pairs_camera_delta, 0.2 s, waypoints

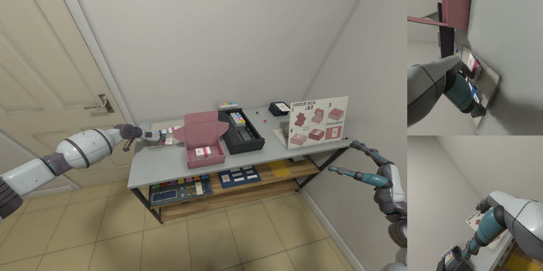R 548 83 523, -53 -50 68, 76 -64 12, 119, tips 21 -14 152, 30 130 154, 6 130 154. L -333 9 942, -15 1 99, -99 -5 -15, 63, tips 21 -1 154, 21 -114 155, 8 -54 93. Base. Head 0 45. Camera 699, 0 -71 -70

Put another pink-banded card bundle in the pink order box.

R: position x=+0 y=+0 z=+0 | L: position x=+0 y=-4 z=-16 rotation rx=+0.5 ry=+0.0 rz=-0.7 grip=-1 index index_x=+0 index_y=+0 index_z=+0 middle middle_x=+0 middle_y=+0 middle_z=-1 | base forward=+0 left=+0 turn_left=+0.0
